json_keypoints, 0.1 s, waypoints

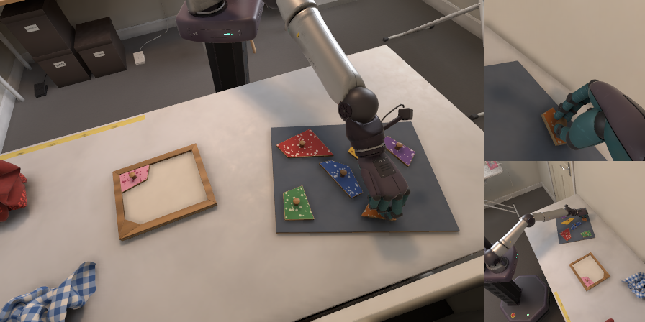R 695 545 34, 23 12 -97, 85 47 26, 7, tips 15 36 124, 24 55 125, 6 60 125, -10 40 63, -21 39 58. Camera 982 320 614, -53 -17 -83, -17 98 -9
{"arm": {"points": [667.5, 530.1, 149.8, 683.8, 538.5, 30.4, 706.3, 550.9, 37.3], "thumb": [15.3, 35.9, 123.7], "index": [23.6, 55.0, 125.2], "middle": [5.8, 60.0, 124.7], "ring": [-9.9, 40.0, 63.4], "little": [-21.0, 39.3, 57.6]}}

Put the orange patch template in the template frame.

{"arm": {"points": [667.8, 530.7, 150.6, 686.2, 540.0, 32.0, 703.3, 549.3, 37.0], "thumb": [16.0, 45.3, 120.3], "index": [22.6, 50.5, 123.5], "middle": [5.8, 55.7, 123.0], "ring": [-9.9, 40.0, 61.6], "little": [-20.4, 40.3, 55.8]}}
